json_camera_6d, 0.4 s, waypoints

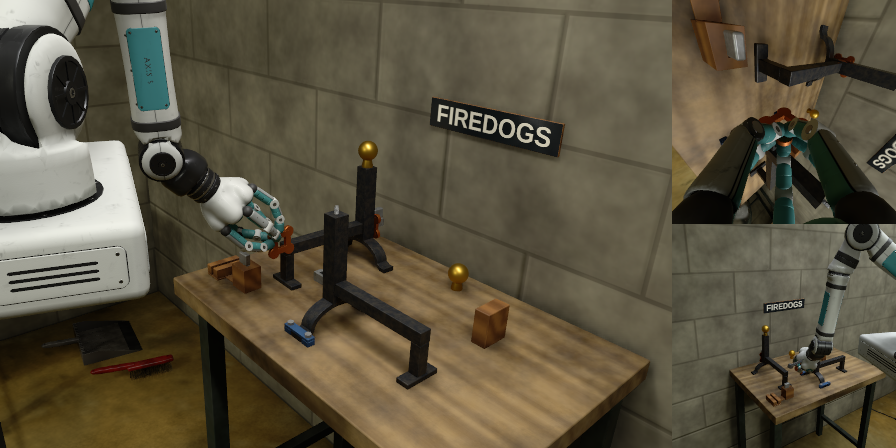R -120 20 1097, 65 52 56, 76 -39 -51, 8, tips 0 -10 145, 9 -3 146, 10 13 146, -6 8 147, -15 -6 146. Base. Camera 582, 3 -92 -38
{"arm": {"position": [-0.120, 0.020, 1.097], "rotation": [0.050, -0.756, 0.652, 0.761, -0.394, -0.515], "gripper": 0.008, "thumb": [0.000, -0.010, 0.145], "index": [0.009, -0.003, 0.146], "middle": [0.010, 0.013, 0.146], "ring": [-0.006, 0.008, 0.147], "little": [-0.015, -0.006, 0.146]}, "base": [0.000, 0.000, 0.000]}

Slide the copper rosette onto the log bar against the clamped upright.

{"arm": {"position": [-0.068, 0.064, 1.087], "rotation": [0.083, -0.784, 0.615, 0.771, -0.341, -0.538], "gripper": 0.022, "thumb": [0.000, 0.013, 0.129], "index": [-0.022, 0.008, 0.118], "middle": [-0.011, -0.013, 0.120], "ring": [0.016, -0.021, 0.116], "little": [0.017, 0.007, 0.120]}, "base": [0.000, 0.000, 0.000]}
